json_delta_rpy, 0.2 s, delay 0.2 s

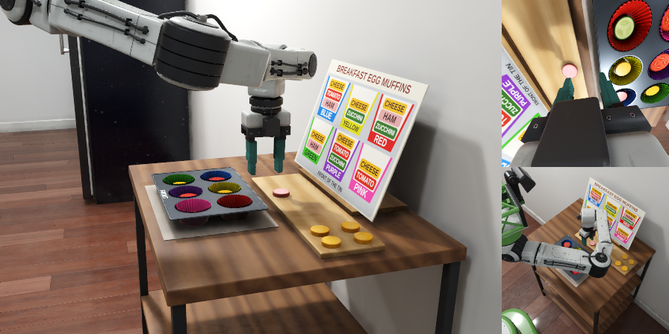R 746 90 79, 0 0 -100, -96 -28 1, 49. Base. Camera 699 -1043 442, 1 95 -31, 100 -1 0

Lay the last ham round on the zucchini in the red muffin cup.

{"arm": {"position": {"x": 5.6, "y": 1.0, "z": -7.6}}}
